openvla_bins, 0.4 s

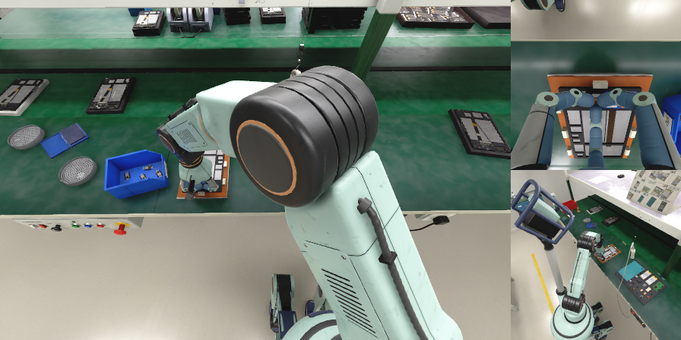R -168 52 680, 0 53 85, -87 -42 26, 6, tips 0 -11 133, 10 5 133, -10 6 133. Base. Head 5 58. Camera 636, 0 -53 -85

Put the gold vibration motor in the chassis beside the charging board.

127 129 131 128 128 128 0 128 128 128 128 128 128 128 128 128 128 128 128 128 128
